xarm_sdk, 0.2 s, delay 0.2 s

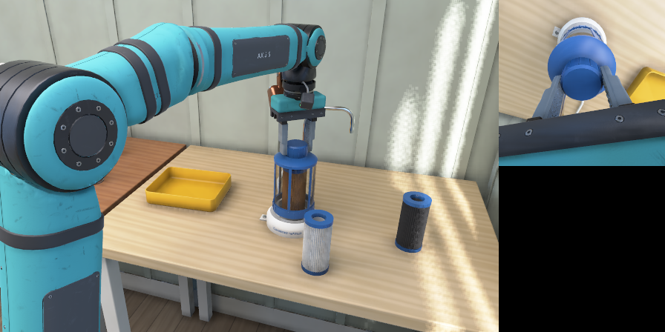R 713 110 206, 0 0 -100, -88 47 0, 51. Camera 25 -399 562, 65 62 -43, 69 -73 -1
arm.set_servo_cartesian([712.6, 109.5, 205.7, -180.0, 0.0, -118.2])
arm.set_gripper_position(392)

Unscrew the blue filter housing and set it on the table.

arm.set_servo_cartesian([712.6, 109.1, 206.7, -180.0, 0.0, -60.0])
arm.set_gripper_position(316)
